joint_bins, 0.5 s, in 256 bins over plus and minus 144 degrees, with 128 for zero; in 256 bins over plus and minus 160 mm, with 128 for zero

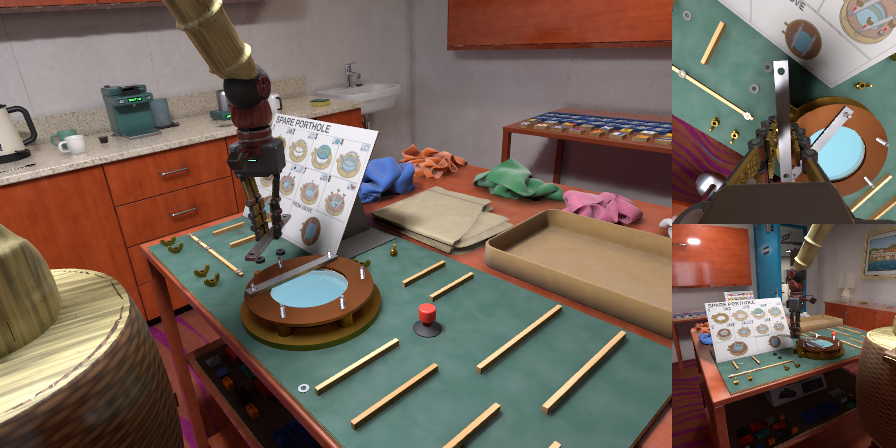R joints -21 4 47 94 1 34 -17, 489 179 124, 1 1 -100, 62 -79 0, 20. Torso joints 259. Base. Camera 109 -586 487, 53 75 -40, 79 -61 -8

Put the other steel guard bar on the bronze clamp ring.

141 125 129 132 128 126 137 0 128 128 128 128
